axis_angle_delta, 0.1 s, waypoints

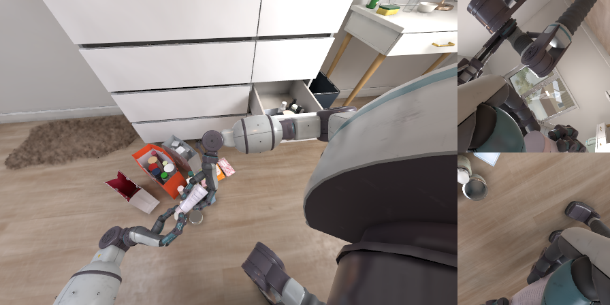R 522 -115 421, 5 98 -18, -61 -11 -78, 38, tips 24 27 153, 30 85 154, 6 86 155. L 525 -50 409, -5 -98 18, 96 -10 -26, 32, tips 23 -30 153, 29 -84 154, 6 -81 154. Camera 285 -57 1024, 36 -45 -82, -78 -62 0

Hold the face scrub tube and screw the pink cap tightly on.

right position: -0.1 0.1 0.0; rotation: 0.04 0.99 -0.10 9.3; gripper: 2.4; thumb: 0.0 2.3 -0.5; index: -0.1 -1.4 -0.4; middle: 0.1 -0.9 -0.3
left position: 0.3 0.1 0.0; rotation: 0.03 -0.98 0.20 10.2; gripper: 1.6; thumb: 0.1 -2.2 -0.6; index: -0.1 1.6 -0.4; middle: 0.0 0.7 -0.3
